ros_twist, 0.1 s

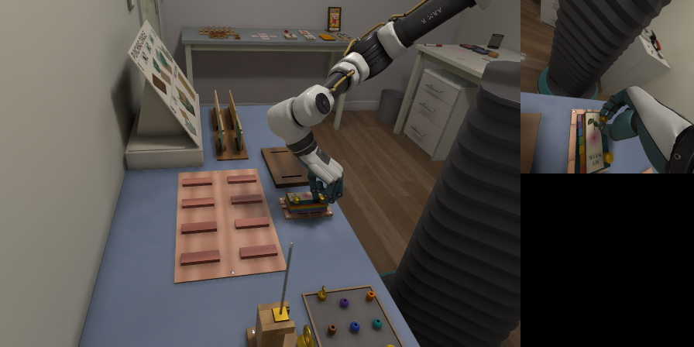R 268 -386 814, 0 0 -100, -26 97 0, 11, tips 15 34 125, 24 61 126, 6 61 125, -10 40 66, -21 39 59. Base. Camera 892 -176 1310, -70 -44 -57, -56 82 5

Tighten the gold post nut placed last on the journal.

twist: {linear: {x: -0.003, y: 0.001, z: -0.007}, angular: {x: 0.00, y: 0.00, z: 0.00}}
gripper: {position: 0.000}
thumb: {thumb_x: 0.003, thumb_y: -0.021, thumb_z: -0.009}
index: {index_x: -0.007, index_y: 0.024, index_z: -0.006}
middle: {middle_x: 0.000, middle_y: 0.032, middle_z: -0.007}
ring: {ring_x: 0.000, ring_y: 0.000, ring_z: 0.000}
little: {little_x: 0.000, little_y: 0.000, little_z: 0.000}
cmd_vel: {linear: {x: 0.000, y: 0.000}, angular: {z: 0.00}}
